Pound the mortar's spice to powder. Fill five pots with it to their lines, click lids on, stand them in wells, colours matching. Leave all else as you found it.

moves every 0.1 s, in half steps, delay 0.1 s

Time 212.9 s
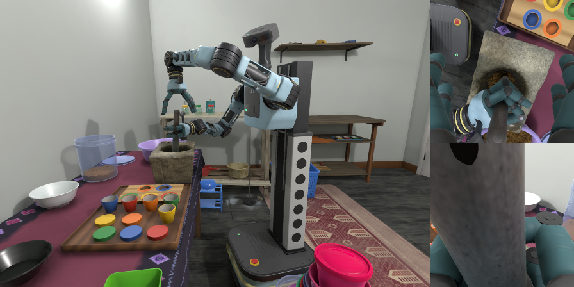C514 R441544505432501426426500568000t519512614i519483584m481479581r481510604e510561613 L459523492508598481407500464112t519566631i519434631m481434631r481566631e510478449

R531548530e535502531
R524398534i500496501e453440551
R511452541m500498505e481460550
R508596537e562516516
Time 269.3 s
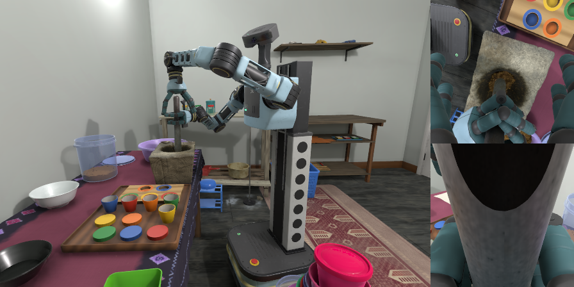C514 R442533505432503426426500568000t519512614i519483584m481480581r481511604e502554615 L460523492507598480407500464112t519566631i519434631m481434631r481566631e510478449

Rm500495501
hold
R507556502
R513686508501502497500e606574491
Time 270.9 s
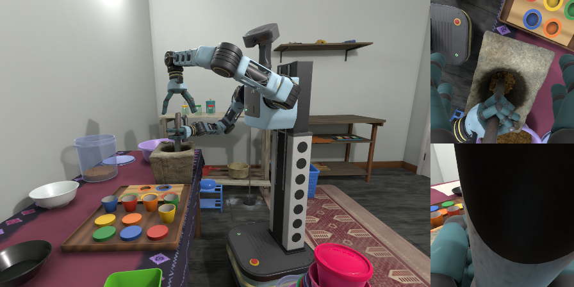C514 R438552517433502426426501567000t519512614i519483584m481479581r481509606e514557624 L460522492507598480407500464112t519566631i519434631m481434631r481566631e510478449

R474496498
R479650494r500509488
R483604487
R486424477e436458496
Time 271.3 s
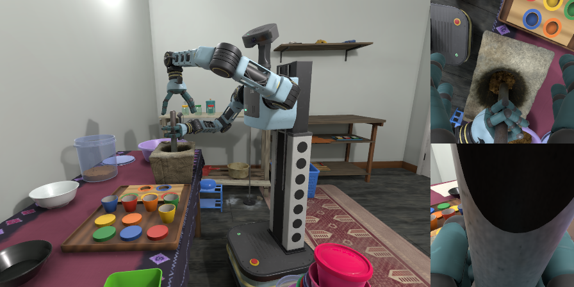C514 R433556517433502426426500567000t519512614i519483584m481479581r481509605e514559620 L460522492507598480407500464112t519566631i519434631m481434631r481566631e510478449

R490364470i500494499m500499505e411436504
R490466468e466492479
R497630470e544564440
R503600472i500495501r500509488e531552454
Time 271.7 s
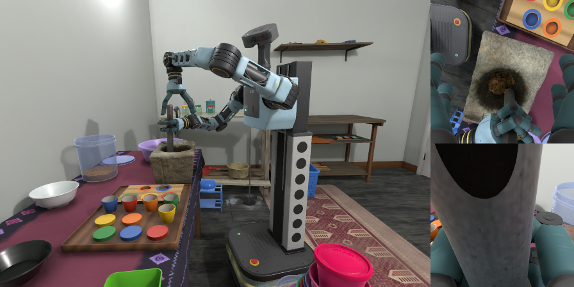C514 R430551512433503426426500568000t519512614i519483584m481480581r481510605e508558617 L459523492508598480407500464112t519566631i519434631m481434631r481566631e510478449

R513412469i500496501m500498505e448468487
R522400464i500494499e442464498
R523548461m500498505r500508488e523534461
R536588469e542546468
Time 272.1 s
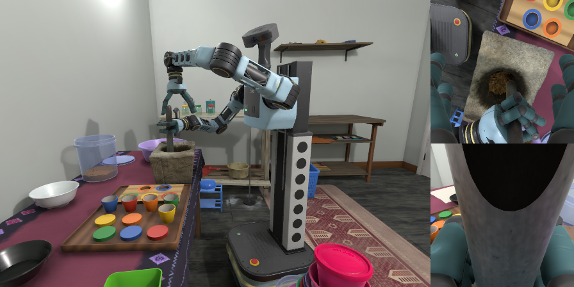C514 R432548506433503426426500567000t519512614i519483584m481480581r481511604e506559613 L459523492508598480407500464112t519566631i519434631m481434631r481566631e510478449

R541436483i500495501m500497504e474482498
R546410492i500494499m500498504r500508488e466470517
R542554495e549530490
R547590504m500497504e563536501
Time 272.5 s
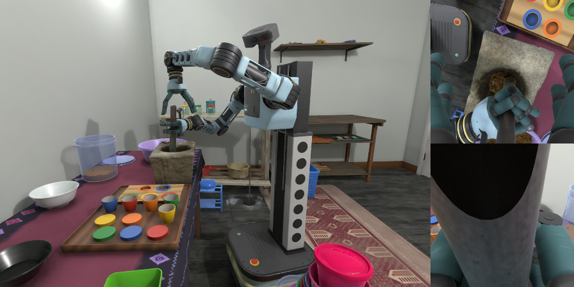C514 R438548504432503426426500568000t519512614i519483584m481480581r481511604e509561612 L459523492508598480407500464112t519566631i519434631m481434631r481566631e510478449

R543436516i500495501e482472529
R540412525i500496501m500496503e467454546
R530544528m500496502e545508523
R527600533e568520522
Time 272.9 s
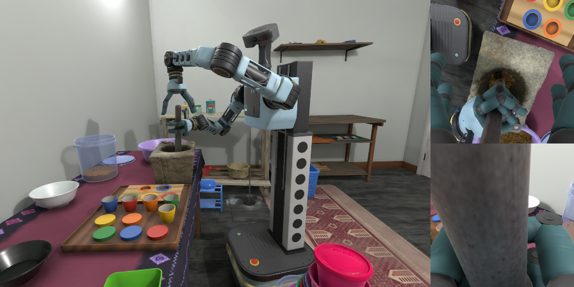C514 R443548507432503426426500568000t519512614i519483584m481480581r481511604e512561616 L459523492508598481407500464112t519566631i519434631m481434631r481566631e510478449

R514450537i500495501m500496502e481458546
R507402540e449432556
R492528540i500496501m500495501e517490528
R493612536e556520509
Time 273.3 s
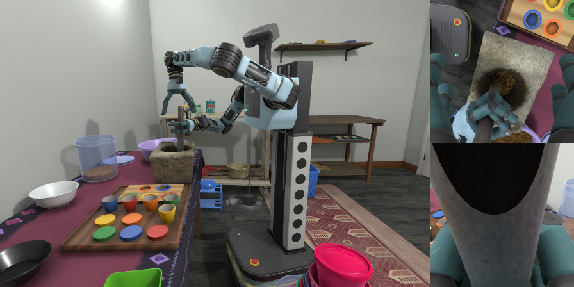C514 R444547513433503426426500567000t519512614i519483584m481480581r481510604e514558622 L459523492508598481407500464112t519566631i519434631m481434631r481566631e510478449

R486498528e488470527
R482382523m500495501r500509488e418410545
R467480521m500496502r500509488e462464520
R467604515r500509488e525526481
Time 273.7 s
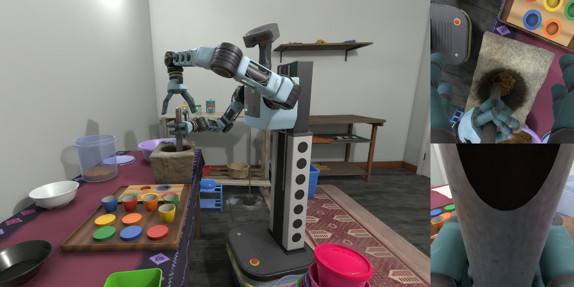C514 R440545517433502426426500567000t519512614i519483584m481479581r481509605e512554625 L459523492508598481407500464112t519566631i519434631m481434631r481566631e510478449

R472550503e491504490
R476388491m500497504e418432512
R474438483i500494499r500509488
R470586478m500498505
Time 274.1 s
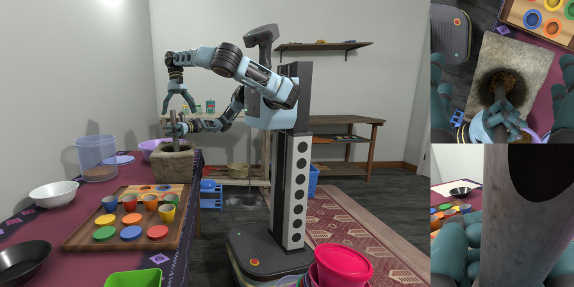C514 R434544517432502426426500568000t519512614i519483584m481479581r481509605e508553623 L459523492508598480407500464112t519566631i519434631m481434631r481566631e510478449

R483582472i500494500
R493416466i500495501e434460485
R502420460i500494499m500499506e438464489
R503568457e513538450
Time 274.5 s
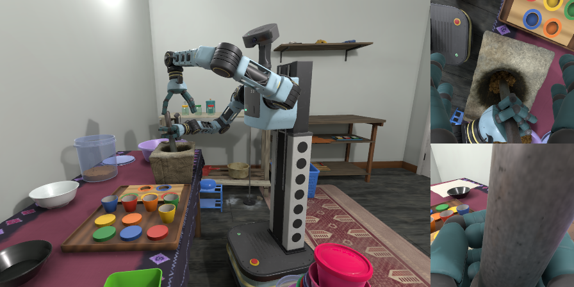C514 R430544512433502426426500567000t519512614i519483584m481479581r481509605e505555618 L459523492508598480407500464112t519566631i519434631m481434631r481566631e510478449

R516586459i500494500r500509488e522544457
R525422467i500495501m500499506e454472488
R531320478504500499500i500494499e409420512
R525340486r500508488e424428512
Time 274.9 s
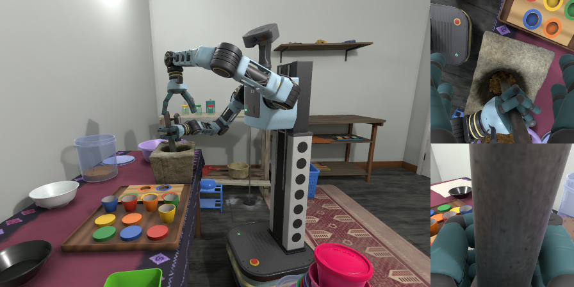C514 R432541506432502426426500568000t519512614i519483584m481480581r481510605e503556614 L459523492508598480407500464112t519566631i519434631m481434631r481566631e510478449

R521426493m500498505e459456509
Ri500495501r500509488e480478504
Ri500496501m500498504
Rm500497504
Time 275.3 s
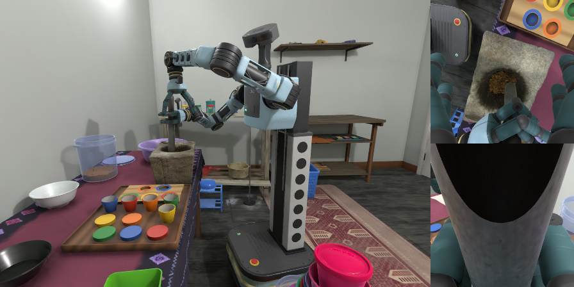C514 R434533505432503426426500568000t519512614i519483584m481480581r481510605e499552615 L460523492507598480407500464112t519566631i519434631m481434631r481566631e510478449

Rm500497503
R507568496
R515702487503500497500m500496502e598594464
R529684486e593586470
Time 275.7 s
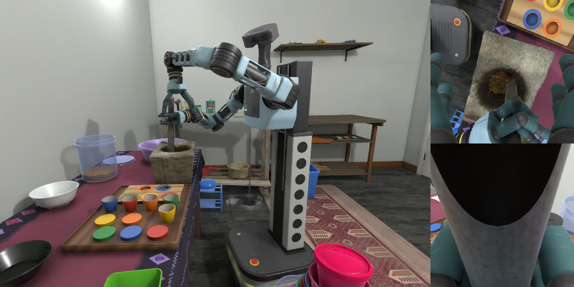C514 R434543505432502426426500568000t519512614i519483584m481480581r481510605e504557613 L460522492507598480407500464112t519566631i519434631m481434631r481566631e510478449

R541490495m500495501e501498504
R549416503i500495500m500496502e467462527
R545542509i500494499m500497503e543516509
R543598518i500494500m500497503e567532512
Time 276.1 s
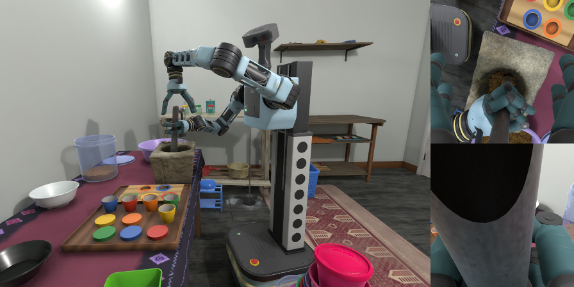C514 R440547505432502426426500568000t519512614i519483584m481480581r481510604e509561613 L459523492508598481407500464112t519566631i519434631m481434631r481566631e510478449

R532454528i500495501e489470537
R528408535i500496501e458442553
R518530536502500499500m500496502e531496530
R516608537e567520520
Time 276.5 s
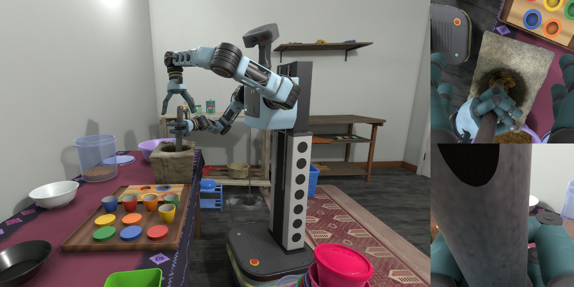C514 R444547510432502426426500568000t519512614i519483584m481480581r481510604e512559619 L459523492508598481407500464112t519566631i519434631m481434631r481566631e510478449

R503480537e492464540
R495390535e436418554
R478500535m500496502r500509488e490474528
R480614530m500496502e549526495
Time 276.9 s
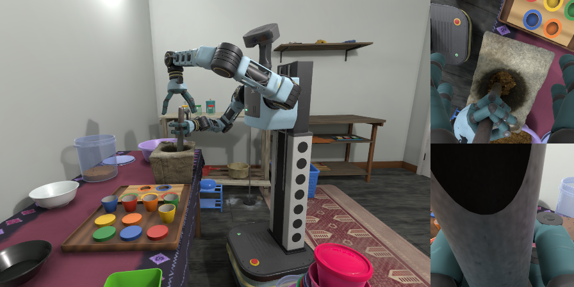C514 R443546515432502427426500568000t519512614i519483584m481479581r481510605e513556624 L459523492508598481407500464112t519566631i519434631m481434631r481566631e510478449

R480538521e501492510
R479380513505500496500e415410536
R469438508r500509488e434442523
R463590503m500496502r500509488e514530470
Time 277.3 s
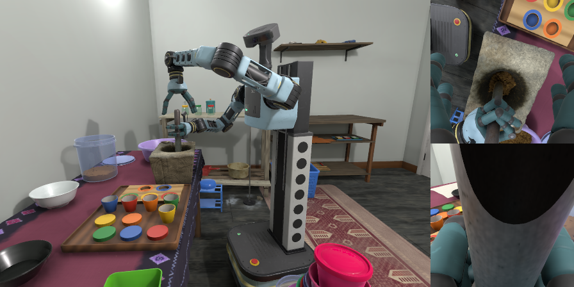C514 R437544518432501427427500568000t519512614i519483584m481479581r481510606e510552626 L459523492508598481407500464112t519566631i519434631m481434631r481566631e510478449

R472590492e515538468
R479426481e441462494
R485400473i500494500m500496503e428452498
R477544468i500494499m500497503e498530454
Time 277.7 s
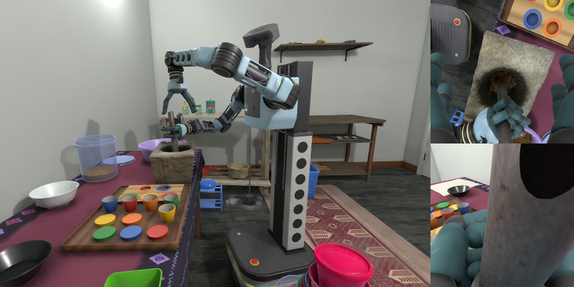C514 R432545516432502427427500568000t519512614i519483584m481479581r481509606e507554622 L460523492507598480407500464112t519566631i519434631m481434631r481566631e510478449

R491602465r500509488e523552446
R503458463i500495501m500497504e461486477
R515406462e441462492
R516536459i500494499m500498504r500509488e509528462
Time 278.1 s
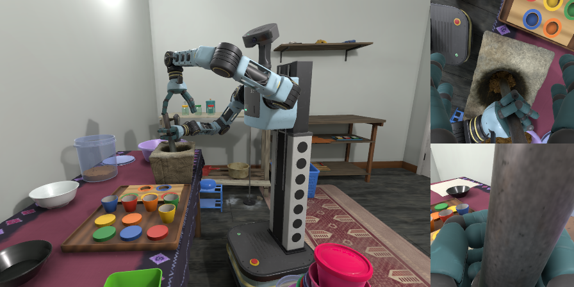C514 R430545510432502427426500568000t519512614i519483584m481479581r481510605e505556616 L459523492508598480407500464112t519566631i519434631m481434631r481566631e510478449

R528596464m500498505e538550461
R533456473i500495501e475490489
R543410482i500494499m500498505e459466509
R541540485m500499506r500509488e536526488
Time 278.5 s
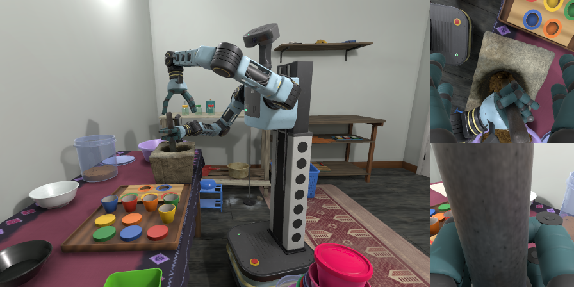C514 R434545505432503427427500568000t519512614i519483584m481480581r481510605e506559612 L460523492508598480407500464112t519566631i519434631m481434631r481566631e510478449

R548594493e563542492
R546454506i500495501e490482520
R543408518i500494500m500498505e467456540
R535540524m500497504r500508488e545510521
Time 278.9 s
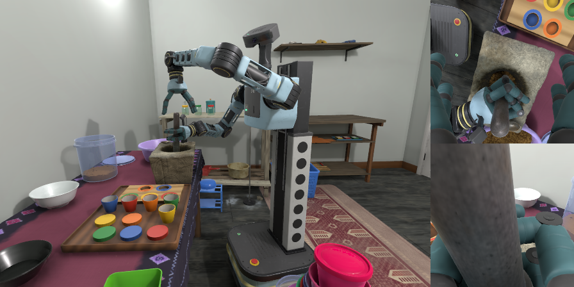C514 R441546505432502427427500568000t519512614i519483584m481480581r481511604e509561614 L460523492507598481407500464112t519566631i519434631m481434631r481566631e510478449

R533596529i500495501m500497503e568524522
R522454535i500496501m500496503e485462545
R515404539m500496502e453436557
R502530539e525492532
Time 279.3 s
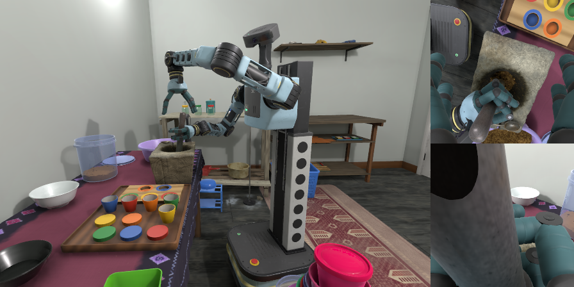C514 R444546510432502427427500568000t519512614i519483584m481480581r481511604e513559619 L460523492507598481407500464112t519566631i519434631m481434631r481566631e510478449

R500610538e562520516
R491488532m500495501e490466535
R486386530e425414549
R473486528m500495501r500509488e473466526
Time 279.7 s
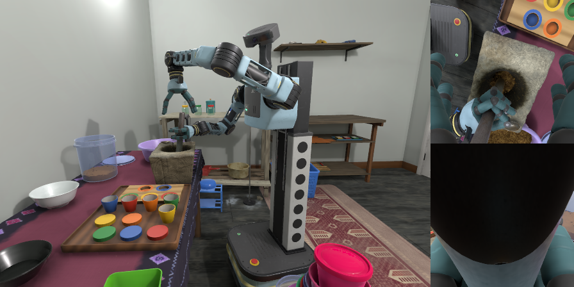C514 R442548516432502426426500568000t519512614i519483584m481479581r481510605e515557623 L460523491507598481407500464112t519566631i519434631m481434631r481566631e510478449

R474614523r500509488e536528486
R474554510e501504496
R477388499m500496502r500509488
R472426492i500494499m500496503r500509488
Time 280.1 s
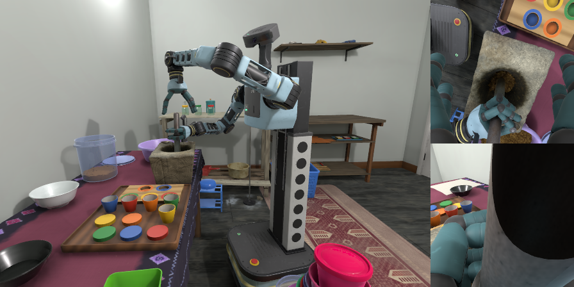C514 R437551518432502427427501568000t519512614i519483584m481479581r481509606e513556624 L460522492507598480407500464112t519566631i519434631m481434631r481566631e510478449

R464578486m500497503
R476592478i500494500m500497504r500509488
R486428471i500495501m500498505
R500324473i500494499e397406512
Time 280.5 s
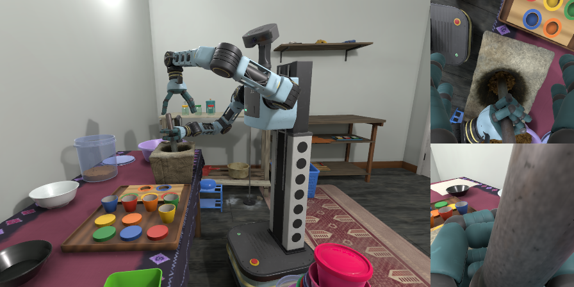C514 R432553515432504427426501568000t519512614i519483584m481479581r481509605e510557620 L460522492507598480407500464112t519566631i519434631m481434631r481566631e510478449

R503336482m500499506
R512418492
R510468499i500495501
R508482498i500496501
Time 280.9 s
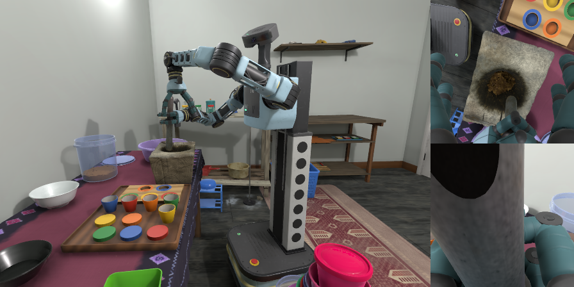C514 R431533513432503427427500568000t519512614i519483584m481480581r481510605e500548621 L460523492507598480407500464112t519566631i519434631m481434631r481566631e510478449

R504490499r500509488
hold
R501526496
R495646485
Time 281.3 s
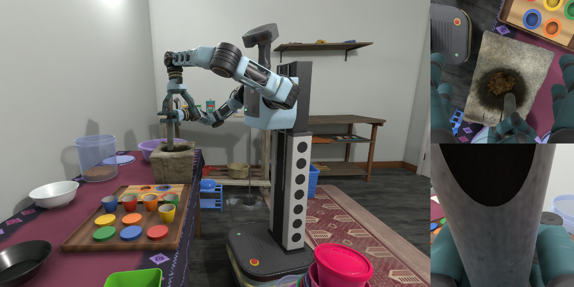C514 R431534513432502427426500568000t519512614i519483584m481480581r481510605e501548621 L459523492508598480407500464112t519566631i519434631m481434631r481566631e510478449

R497720472m500498505
R510578465e517542463
R526416464e446462494
R531472465i500494499m500498505e478492490
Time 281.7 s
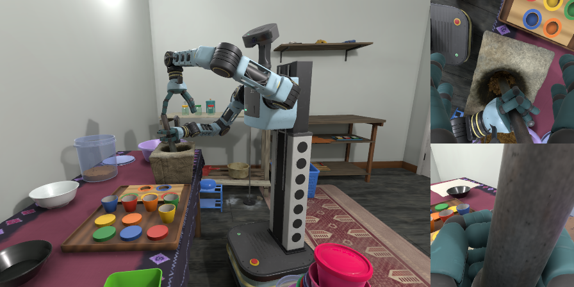C514 R431549508432502426426500568000t519512614i519483584m481480581r481510605e506558614 L459523492508598480407500464112t519566631i519434631m481434631r481566631e510478449

R536598467e547550462
R539532479i500495501m500497504e515520489
R546396492r500509488e457460516
R544470500i500494499m500498505e499490517
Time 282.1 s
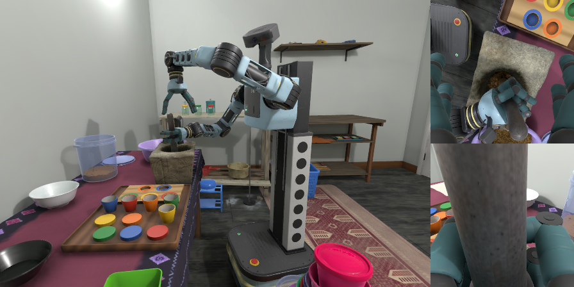C514 R436549504432503427427500568000t519512614i519483584m481480581r481510604e507560612 L460523492507598480407500464112t519566631i519434631m481434631r481566631e510478449

R548596506e571540498
R543530516i500495501e530506522
R540394525m500497504e457444543
R527468531i500496501m500497503e495472544
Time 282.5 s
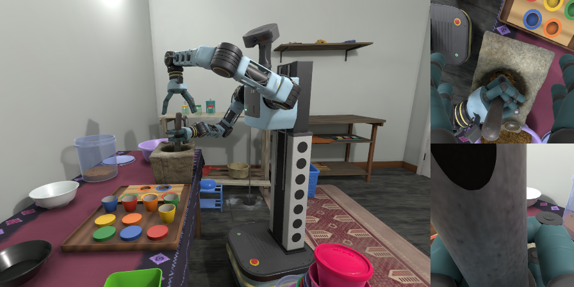C514 R443549506432503427427500568000t519512614i519483584m481480581r481511605e511561615 L460522492507598480407500464112t519566631i519434631m481434631r481566631e510478449

R523602532m500496503e573524517
R515550535m500496502e536498533
R508390537e446424553
R492440540m500496502e463444550
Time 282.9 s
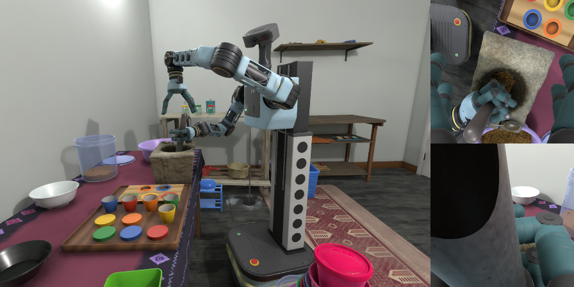C514 R445551512432503427427500568000t519512614i519483584m481480581r481510605e515559621 L460522492507598481407500464112t519566631i519434631m481434631r481566631e510478449

R486590536m500496502
R485590530m500495501
R481424521
R476406518m500495501r500509488
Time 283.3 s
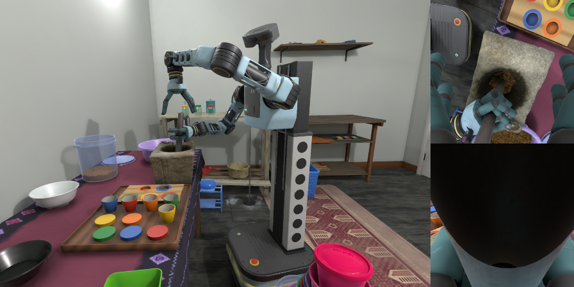C514 R441552516432502426426501568000t519512614i519483584m481479582r481509606e517559623 L460522491507598481407500464112t519566631i519434631m481434631r481566631e510478449

R464548514
R470608505m500496502r500509488
R474484492
R480382483i500495501m500497503
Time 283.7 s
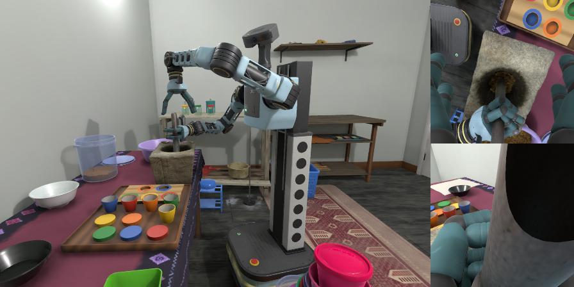C514 R435554518432503426426501568000t519512614i519483584m481479581r481509606e514557622 L460522492507598480407500464112t519566631i519434631m481434631r481566631e510478449

R472492473i500494499r500509488e472506473
R480606471m500497504e525556441
R491516465i500495501m500498504e486518463
R503398463m500498505e434462485
